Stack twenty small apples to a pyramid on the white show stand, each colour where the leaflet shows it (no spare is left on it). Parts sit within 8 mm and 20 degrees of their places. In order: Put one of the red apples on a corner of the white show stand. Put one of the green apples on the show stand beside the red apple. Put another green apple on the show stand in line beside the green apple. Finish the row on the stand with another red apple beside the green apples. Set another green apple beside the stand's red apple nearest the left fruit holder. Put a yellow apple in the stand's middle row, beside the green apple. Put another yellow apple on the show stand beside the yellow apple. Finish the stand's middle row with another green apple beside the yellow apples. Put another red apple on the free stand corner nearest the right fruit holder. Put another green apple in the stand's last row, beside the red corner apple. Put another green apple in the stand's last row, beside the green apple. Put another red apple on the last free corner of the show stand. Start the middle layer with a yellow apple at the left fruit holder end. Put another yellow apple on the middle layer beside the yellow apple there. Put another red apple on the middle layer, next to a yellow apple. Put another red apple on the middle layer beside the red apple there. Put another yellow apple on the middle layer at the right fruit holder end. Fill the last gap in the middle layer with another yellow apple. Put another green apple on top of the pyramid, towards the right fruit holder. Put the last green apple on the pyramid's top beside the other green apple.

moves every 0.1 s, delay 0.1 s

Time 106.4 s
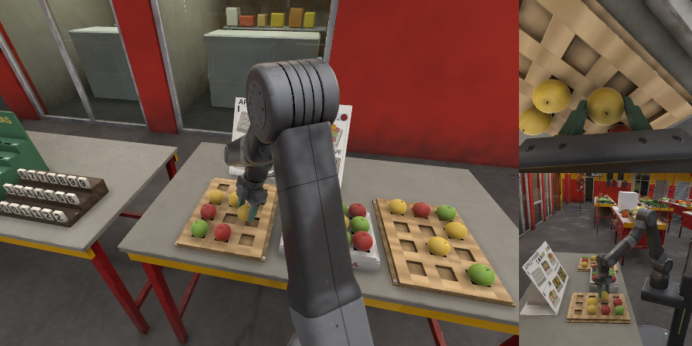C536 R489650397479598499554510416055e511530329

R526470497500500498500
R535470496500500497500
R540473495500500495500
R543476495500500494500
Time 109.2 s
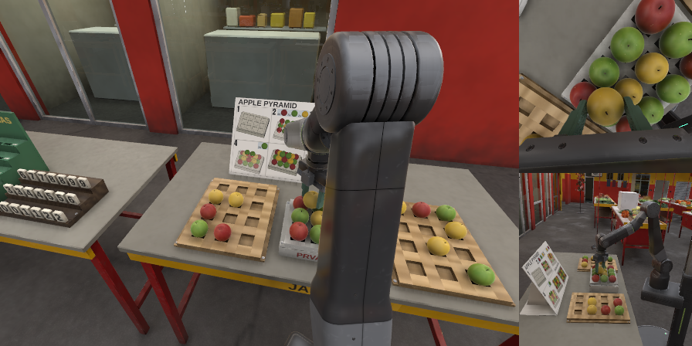C536 R541635393500600500555500417055e529522319

R500503499
hold
hold
R500497499
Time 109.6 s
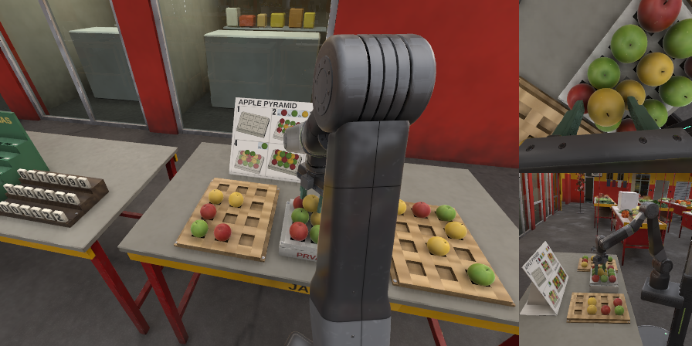C536 R541636393500600500555500417067e529522319

R499487499
R496476500
R485471504500500501500
R471472510501500502500
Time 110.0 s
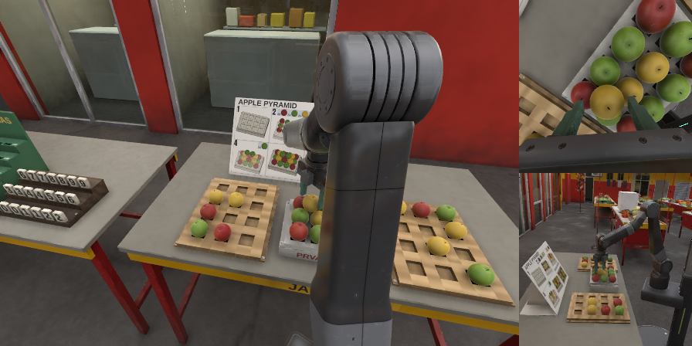C536 R539629393500600500555500417067e528520315

R460481515501500503500
R454492517501500504500
R453502518502500504500
R453506518502500505500
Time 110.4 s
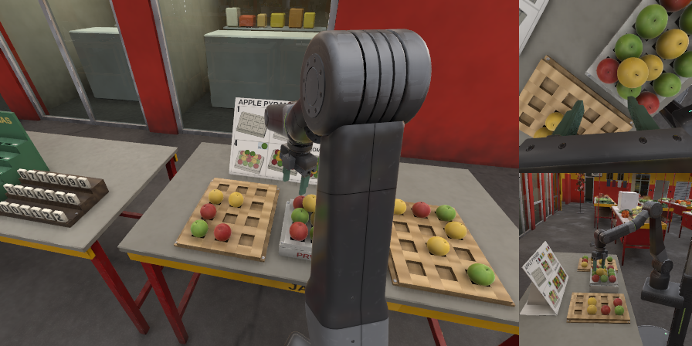C536 R521623400496600502555504417067e522522318

R453510518502500505500
R453513518502500505500
R454516517502500505500
R457519516502500505500
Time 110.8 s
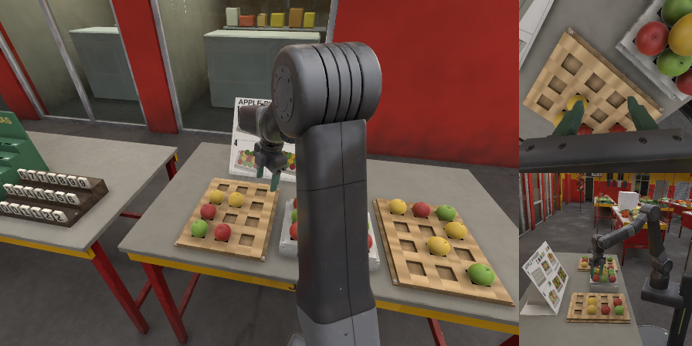C536 R500628409489599505555510417067e515527326

R460523515503500505500
R465526514502500504500
R475525509501500503500
R486521505501500502500
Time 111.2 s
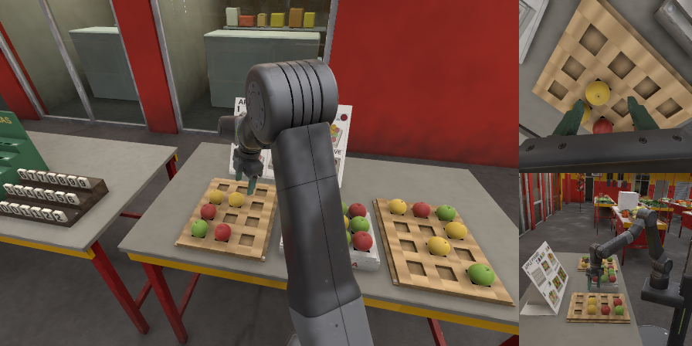C536 R483639416484598507554515417067e507533334

R494512502
R499503500501500501500
hold
hold
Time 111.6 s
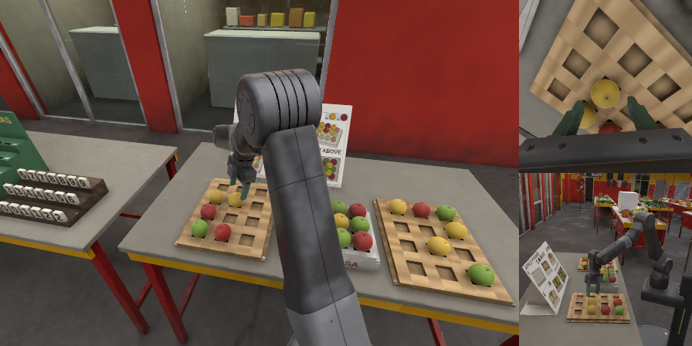C536 R480643417482598508554517417067e506535335

R498511499
R495523500
R495525501499500500500
R497520501
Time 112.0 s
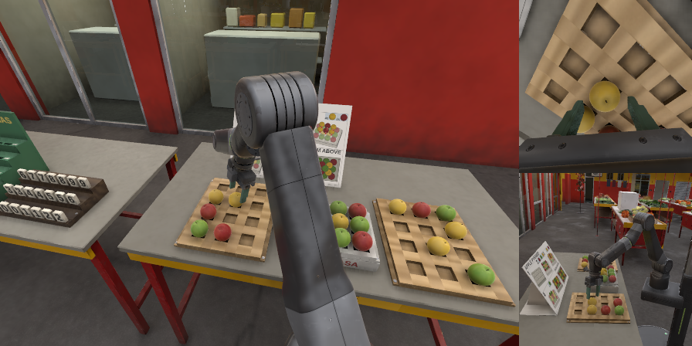C536 R479650417482598508554516417067e504538339

R498513500
R499507499
R500503499
hold
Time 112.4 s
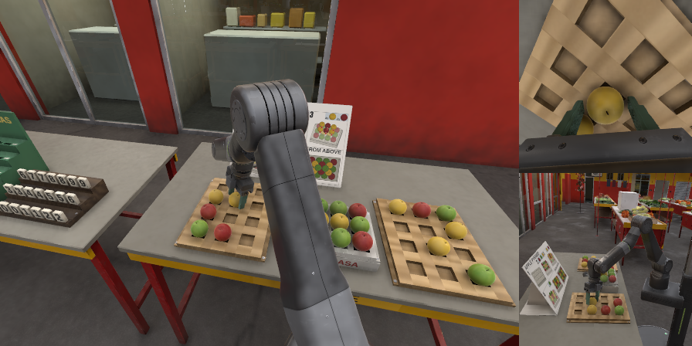C536 R478655417482598507554516417067e503540341

hold
R501498499500500501485
hold
R500499499
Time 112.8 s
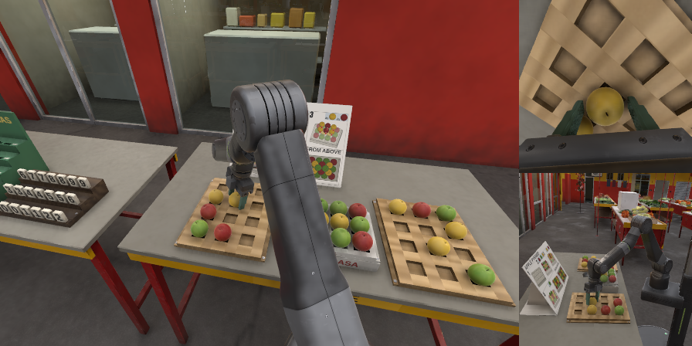C536 R478655417481598507554516417067e503540341

hold
hold
hold
R501497499
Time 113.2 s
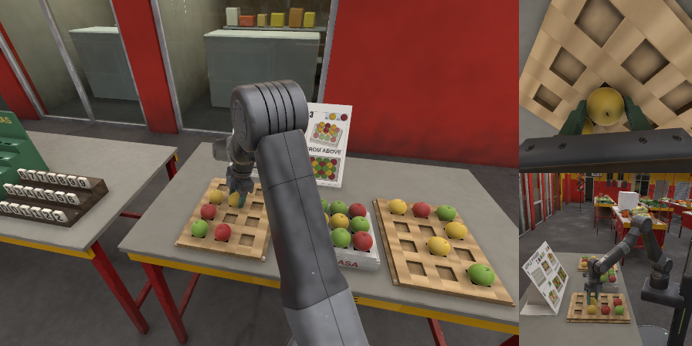C536 R478656417481598507554516417055e503540341

R504487497
R508476495
R518469487500500499500
R528467481500500498500
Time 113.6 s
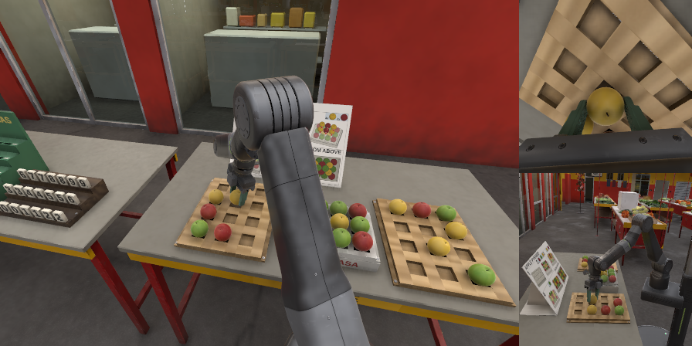C536 R481649416481598507554516417055e507535336

R536470476499500497500
R540475473498500496500
R541479471498500495500
R542481471498500495500
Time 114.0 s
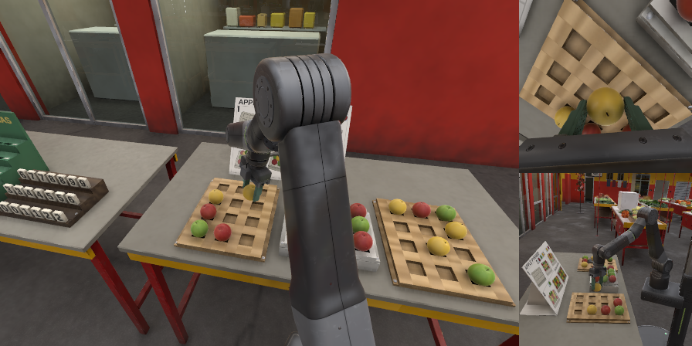C536 R496636405486599506554513417055e515525324

R543482471498500495500
R544483471498500495500
R544485470497500495500
R543486470497500495500
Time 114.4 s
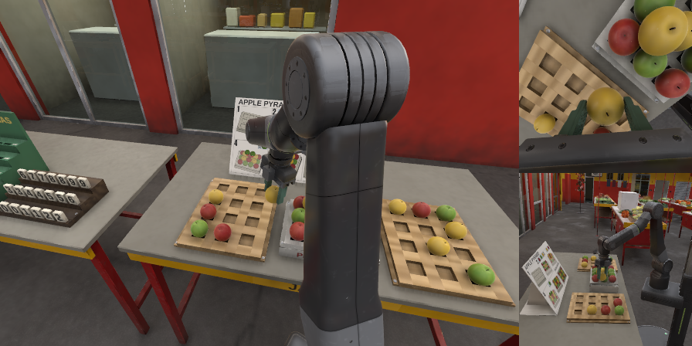C536 R515629393493600503555507417055e523519312

R542488471498500495500
R540490473499500496500
R533493478499500497500
R524497483
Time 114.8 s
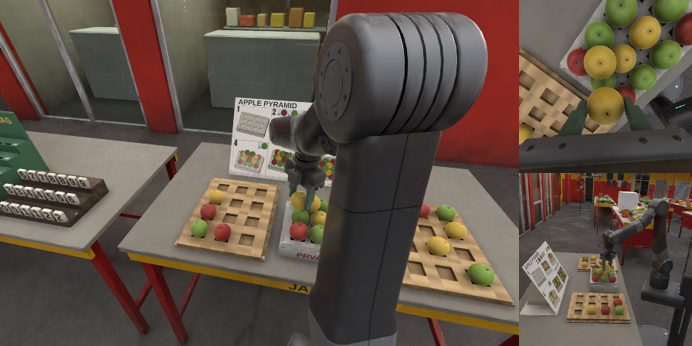C536 R533624381498600501555502417055e528516301

R513499491
R504499497
hold
hold
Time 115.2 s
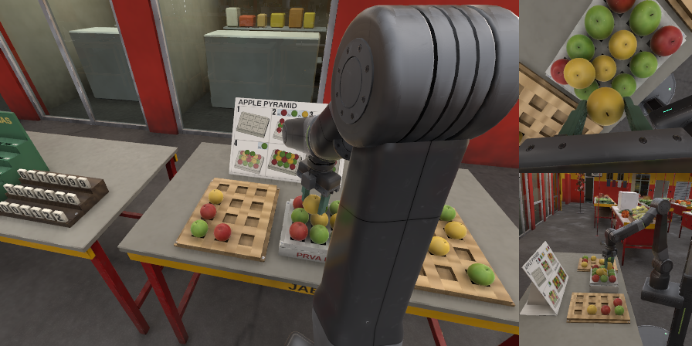C536 R538624378500600500555500417055e529515300

R500512500500501500500
R500524500
R500526500
R500521500
